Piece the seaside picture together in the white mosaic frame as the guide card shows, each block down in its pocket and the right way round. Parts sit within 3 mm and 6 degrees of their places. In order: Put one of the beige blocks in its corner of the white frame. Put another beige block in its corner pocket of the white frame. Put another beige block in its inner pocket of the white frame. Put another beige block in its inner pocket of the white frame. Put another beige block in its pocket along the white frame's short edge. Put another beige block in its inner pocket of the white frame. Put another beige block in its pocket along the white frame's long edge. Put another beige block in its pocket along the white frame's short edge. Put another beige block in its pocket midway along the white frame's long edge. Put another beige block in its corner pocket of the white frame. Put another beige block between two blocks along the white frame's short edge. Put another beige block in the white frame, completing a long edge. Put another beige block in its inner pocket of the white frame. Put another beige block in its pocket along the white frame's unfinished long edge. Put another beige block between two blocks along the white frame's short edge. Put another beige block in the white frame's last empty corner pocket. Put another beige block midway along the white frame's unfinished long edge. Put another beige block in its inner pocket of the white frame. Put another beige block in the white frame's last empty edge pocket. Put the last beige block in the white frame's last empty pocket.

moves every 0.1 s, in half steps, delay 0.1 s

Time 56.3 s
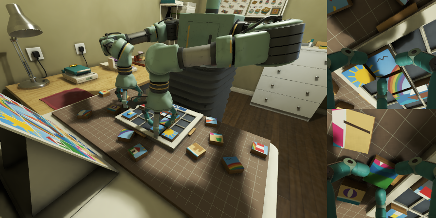C531 R463589403501600499587498451045t500472632i528514632m472514632e430534467 L500586356502600499419502558048t500531635i529485635m471485635e566511344

R502494501 L514464496500496500500t500512511i513492510m484490511
R502492501 L527472485500490500500t500514511i509494506m489493507
R502474501 L550482471500480500500m495496502
R504454501 L572484454499472502500
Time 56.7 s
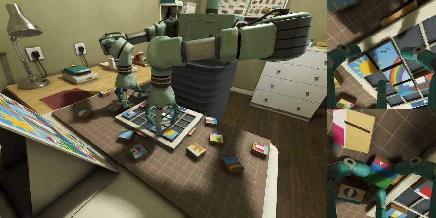C531 R463589403501600499587498451045t500472632i528514632m472514632e430533467 L501582355502600499418502557076t500543644i541478647m458477647e568508343

R519440493 L589484444499466502500
R541442481500502500500 L599484439500462500500i500499500
R579454458 L601488438500460500500
R614464437500506500500 L601490438500460500500
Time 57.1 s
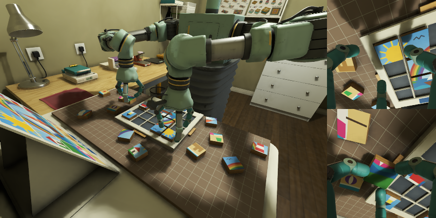C531 R466581402501600499587498451045t500472632i528514632m472514632e430529465 L515579346501600499408502540080t500548647i541476647m459476647e582506339

R641474422500506500500 L601494438500460500500
R653482415500508500500 L599498437500460500500
R658490414500508500500 L601502439500460500500
R657498416500508500500 L599506439500460500500
